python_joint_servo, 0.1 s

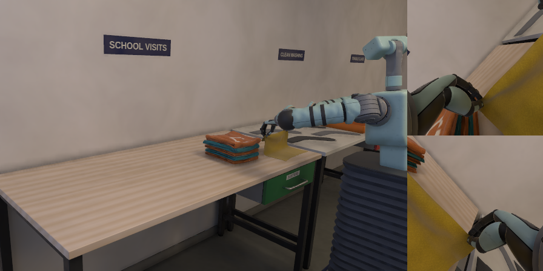R joints 77 50 -74 99 48 -74 101, 626 -126 908, 27 1 -96, 96 3 27, 0, tips 13 35 102, 18 48 104, 4 49 104. L joints 72 45 -67 100 48 -86 105, 613 108 908, 27 1 -96, -96 -3 -27, 0, tips 14 -36 103, 18 -46 104, 3 -45 103. Torso joints 224. Base. Camera -406 1681 1336, 67 -71 -24, -72 -69 5
right.servo_j([1.350, 0.875, -1.296, 1.722, 0.842, -1.296, 1.770])
right.gripper.move(0.000)
right.move_thumb(0.013, 0.035, 0.102)
right.move_index(0.018, 0.048, 0.104)
right.move_middle(0.004, 0.049, 0.104)
left.servo_j([1.258, 0.790, -1.162, 1.751, 0.846, -1.506, 1.827])
left.gripper.move(0.000)
left.move_thumb(0.014, -0.036, 0.103)
left.move_index(0.018, -0.046, 0.104)
left.move_middle(0.003, -0.045, 0.103)
torso.move(0.224)
base.move(0.000, 0.000, 0.000)

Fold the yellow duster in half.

right.servo_j([1.311, 0.907, -1.287, 1.829, 0.786, -1.363, 1.849])
right.move_thumb(0.014, 0.044, 0.099)
right.move_index(0.017, 0.041, 0.102)
right.move_middle(0.004, 0.045, 0.103)
left.servo_j([1.220, 0.807, -1.159, 1.853, 0.799, -1.581, 1.904])
left.move_thumb(0.015, -0.045, 0.099)
left.move_index(0.017, -0.039, 0.101)
left.move_middle(0.003, -0.044, 0.103)
